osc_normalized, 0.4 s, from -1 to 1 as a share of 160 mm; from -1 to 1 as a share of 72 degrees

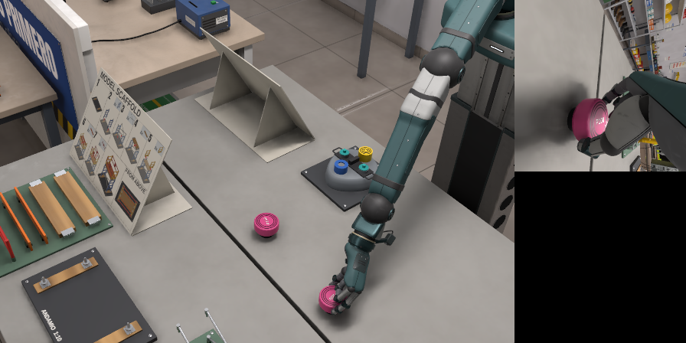R 739 236 42, 40 -30 -86, 59 81 0, 40, tips 15 11 125, 15 87 126, 7 43 72. Base. Camera 1435 915 1269, -43 -62 -66, -82 57 0

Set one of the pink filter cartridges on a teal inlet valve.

[0.001, 0.001, 0.011, 0.000, 0.000, 0.000, 0.50, 0.000, 0.019, -0.006, 0.000, -0.024, -0.006, 0.000, 0.001, -0.027, 0.000, 0.000, 0.000]
